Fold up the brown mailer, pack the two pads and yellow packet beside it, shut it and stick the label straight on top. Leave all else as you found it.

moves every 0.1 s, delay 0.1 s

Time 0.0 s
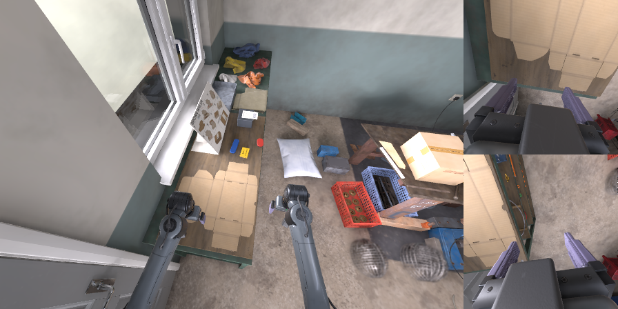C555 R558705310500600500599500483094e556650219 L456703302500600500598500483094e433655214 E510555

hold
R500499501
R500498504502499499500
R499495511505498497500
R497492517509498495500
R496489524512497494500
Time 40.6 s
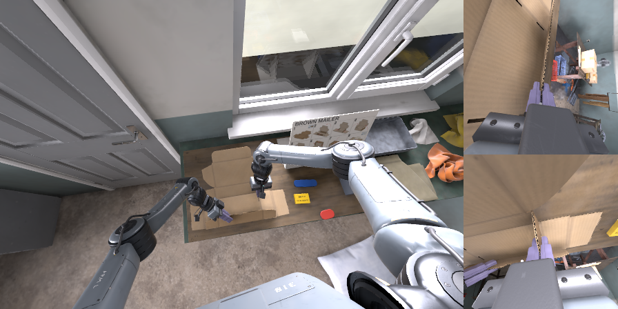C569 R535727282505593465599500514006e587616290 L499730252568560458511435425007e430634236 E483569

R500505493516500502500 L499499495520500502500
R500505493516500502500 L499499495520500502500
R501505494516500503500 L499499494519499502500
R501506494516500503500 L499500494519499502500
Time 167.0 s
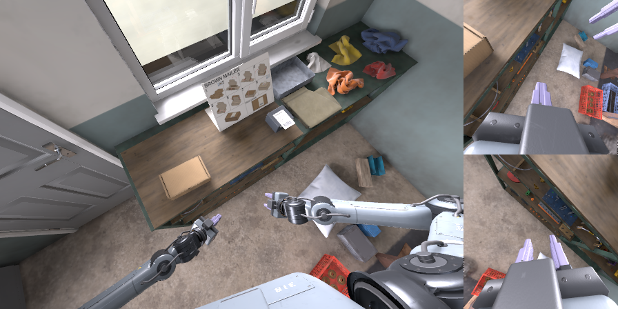C569 R540705273473592528510474596036e635611251 L486709255548573549578490439000e393629182 E483569

hold
hold
hold
R511495518507498500500 L484490511498498500500
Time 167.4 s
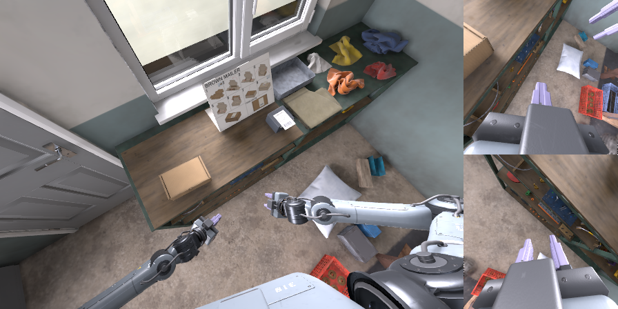C569 R541705273473592528510474596036e634611251 L486709255548573549578490439000e393629182 E483569

R522491537515496501500 L469479522495496500500
R527489545518495502500 L461475528495496501500
R527488543517495501500 L462476526495496501500
R527488542517496501500 L463476525494496500500
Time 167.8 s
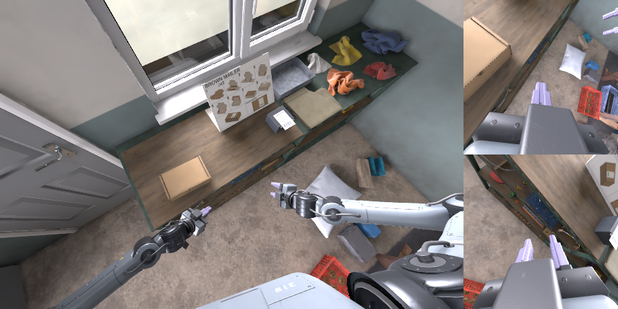C569 R550702288470584544505455589036e639605251 L473700264545576547581487444000e386622185 E483569

R526487544518496502500 L463475527494496500500
R527488544518495501500 L463475526494496501500
R527488542518495501500 L464476525495496501500
R526487541517496501500 L464476526495496500500
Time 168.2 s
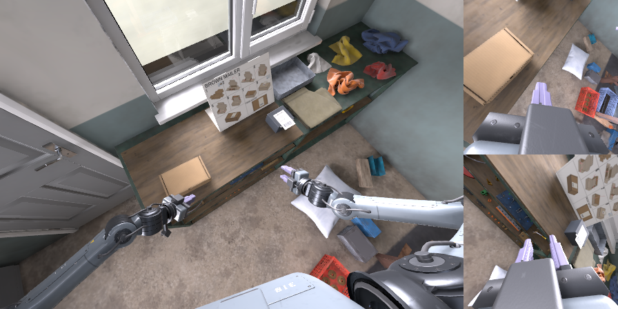C569 R561696307465570562500433575036e642598251 L457689275541580543585482450000e379613191 E483569

R526487541517496501500 L463476526494496500500
R526487542518495502500 L463476526494496501500e491482517
R526487541518495502500 L463476525495496501500
R526487541517496501500 L464476525495496501500
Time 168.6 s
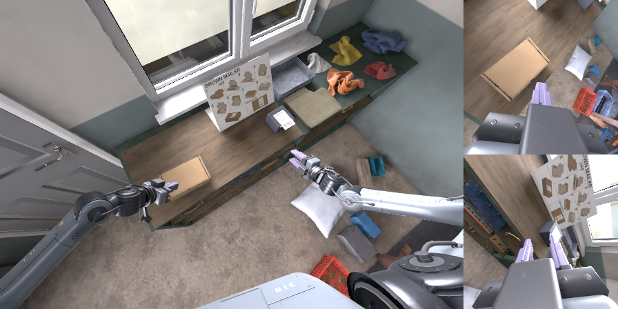C569 R573690326458550576497416554036e643596251 L441679286538584539588479457000e375606197 E483569

R525487540517496501500 L464476525494496500500
R525487540517496501500 L465476526494496500500
R526487540517496501500 L466478524495496501500
R526486540517495501500 L474482518496497501500
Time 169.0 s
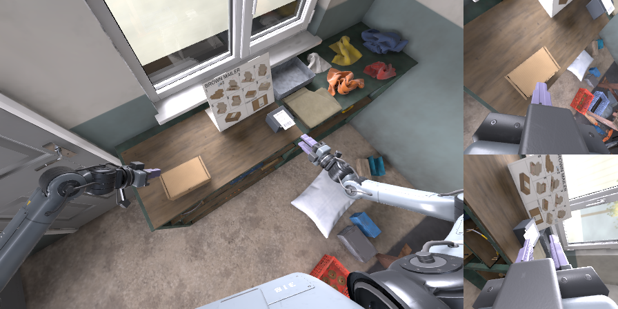C569 R584684343452529583496405531036e640600252 L425668297536587534591476465000e373600204 E483569

R524487540517495501500 L483488512
R514490542513497501500 L492495506499499500500
R502493542509498501500 L497498502
R493496536
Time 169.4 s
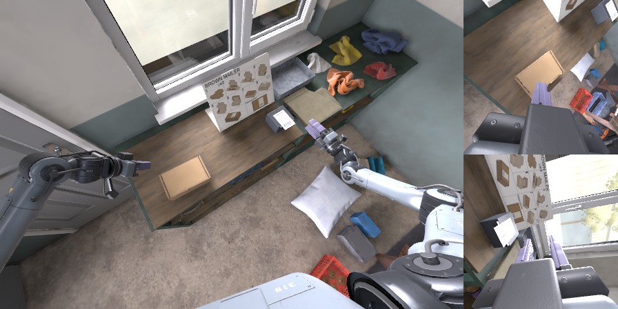C569 R592679362446509584496400509036e633611255 L418664302535588532592476468000e373598209 E483569

R489499525
R493500513500501500500
hold
R500501500
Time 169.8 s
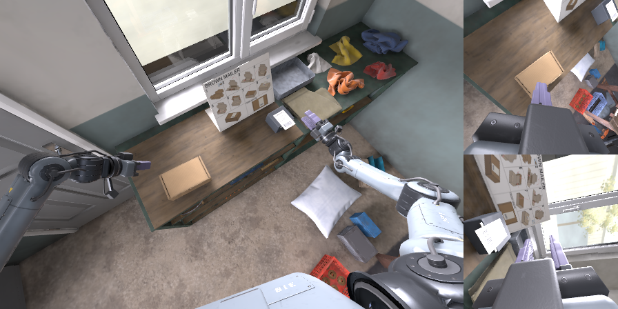C569 R588679371446507584496400506036e625616261 L418664302534588532592476468000e373598209 E483569

R500500500
hold
hold
R500502500 L500502500
R500506500e500504503 L500506500e500505501
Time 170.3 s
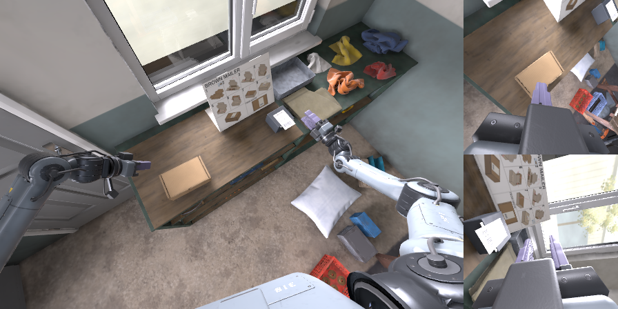C569 R588679371446507584496400506036e625617261 L418664302535588532592476468000e373598209 E483569

R500512500e501510503 L500512500e500511501
R500518500e501517501 L500518500e500518500
R500523499e499522500 L500523500e500521500
R500527499e496526500 L500527500e501524500
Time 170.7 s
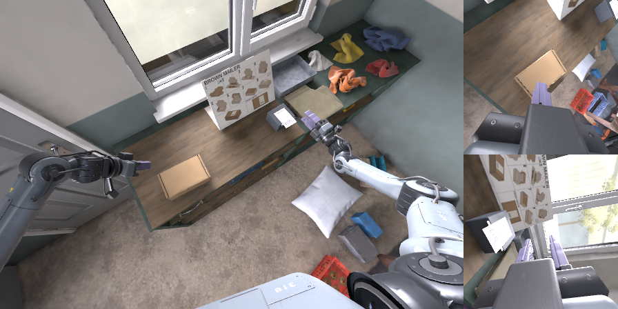C569 R588679371446507584496400506036e625615262 L418664302535588532592476468000e373596210 E483569

R500526500e496525500 L500525500e501523500
R500522500e499522500 L500522499e500521500
R500520500e500520500 L500521499e500520500
R500519500e501519500 L500519500e500520500
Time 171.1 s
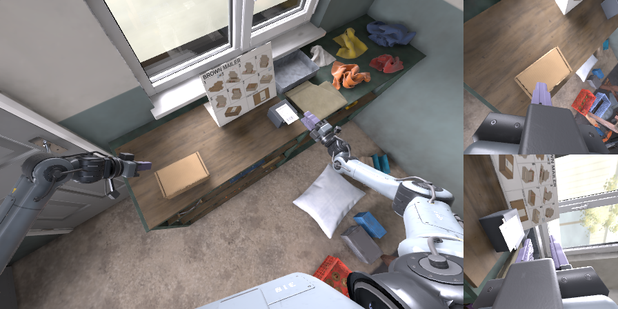C569 R588681371446507584496400506036e624616262 L418666302535588532592476468000e374597209 E483569

R500519500e501519500 L500519500e500520501
R500520501e501520500 L500520500e500520501
R500521500e500521500 L500522500e500521501
R500522500e499521500 L500522500e500522500
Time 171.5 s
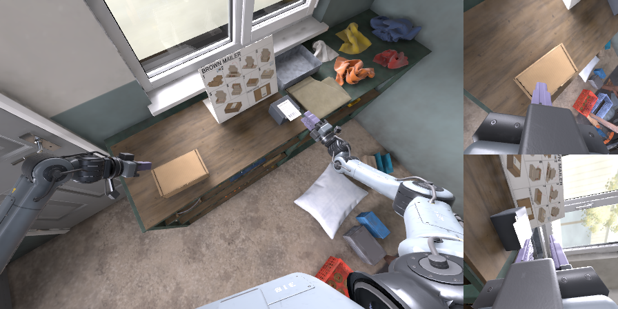C569 R588680371446507584496400506036e624616262 L418665302535588532592476468000e374597209 E483569

R500521500e500521500 L500520500e500521500
R500520500e501520500 L500520500e500521500
R500520500e501520500 L500520500e500521500
R500518500e503518499 L500518500e500520501
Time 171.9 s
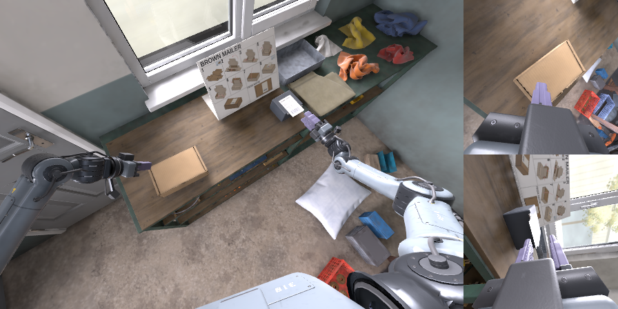C569 R588680371446507584496400506036e624616262 L418665302535588532592476468000e374597209 E483569

R500512500e505513499 L500512500e499516501
R500506500e504506500 L500506500e499508500
Re501501500 Le500502500
hold
